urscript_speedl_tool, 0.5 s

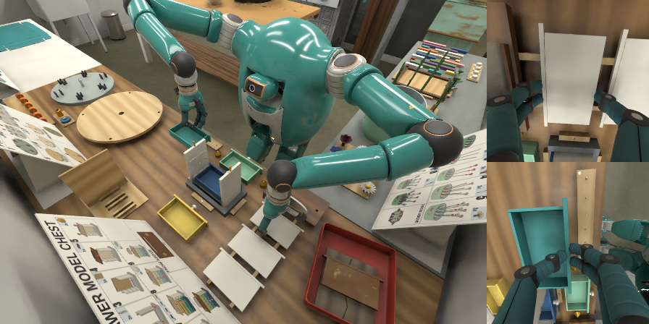R -172 554 656, 0 100 0, 66 0 75, 1, tips 0 -9 145, 12 9 147, -12 9 146. L 98 635 310, 2 100 2, -65 3 -76, 74, tips 0 47 145, 12 -44 146, -12 -44 146. Base. Camera 668, 1 76 65, 100 -1 0

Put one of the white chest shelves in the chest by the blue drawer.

speedl(in_tool([0.000, 0.000, 0.000, 0.00, 0.00, 0.00]), a=5) # right
rq_move(255) # right
set_thumb([0.000, 0.000, 0.000]) # right
set_index([0.000, 0.000, 0.000]) # right
set_middle([0.000, 0.000, 0.000]) # right
speedl(in_tool([-0.025, -0.065, -0.136, -0.03, -0.01, 0.00]), a=5) # left
rq_move(135) # left
set_thumb([0.000, 0.000, 0.000]) # left
set_index([0.000, 0.000, 0.000]) # left
set_middle([0.000, 0.000, 0.000]) # left
set_base([0.000, 0.000, 0.000])
